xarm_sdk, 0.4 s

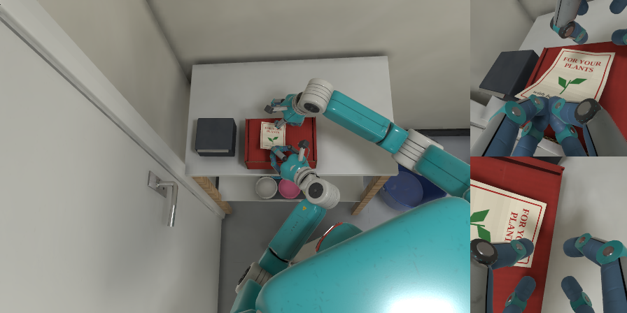R 548 -47 132, 34 32 -89, 54 -84 -10, 40, tips 0 -27 123, 26 0 123, 0 26 123, -27 0 123. L 455 19 132, 88 22 -42, 32 -93 19, 0, tips 0 7 123, 5 0 123, 0 -5 123, -7 0 123. Base. Camera 92 137 1228, 34 0 -94, -40 -90 -14
right.set_servo_cartesian([548.5, -47.1, 131.6, -173.9, -26.8, 29.9])
right.set_gripper_position(266)
right.move_thumb(0.0, -26.8, 122.8)
right.move_index(26.4, 0.0, 123.0)
right.move_middle(0.0, 26.2, 122.7)
right.move_ring(-26.8, 0.0, 123.2)
left.set_servo_cartesian([454.8, 19.4, 132.2, 156.2, -62.6, 40.1])
left.set_gripper_position(0)
left.move_thumb(0.0, 6.7, 123.2)
left.move_index(5.4, 0.0, 123.4)
left.move_middle(0.0, -5.2, 123.0)
left.move_ring(-7.2, 0.0, 123.0)
base.move(0.0, 0.0, 0.0)

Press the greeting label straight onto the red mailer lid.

right.set_servo_cartesian([569.6, -10.2, 117.5, -173.7, -27.0, 30.2])
right.set_gripper_position(264)
right.move_thumb(0.0, -26.3, 122.8)
right.move_index(26.3, 0.0, 122.9)
right.move_middle(0.0, 26.3, 122.7)
right.move_ring(-26.9, 0.0, 123.1)
left.set_servo_cartesian([457.5, 19.6, 131.7, 157.4, -63.9, 40.0])
left.move_thumb(0.0, -3.7, 117.0)
left.move_index(-10.6, 0.0, 113.4)
left.move_middle(0.0, 9.8, 113.9)
left.move_ring(7.8, 0.0, 114.1)
base.move(-0.1, 0.0, 0.0)
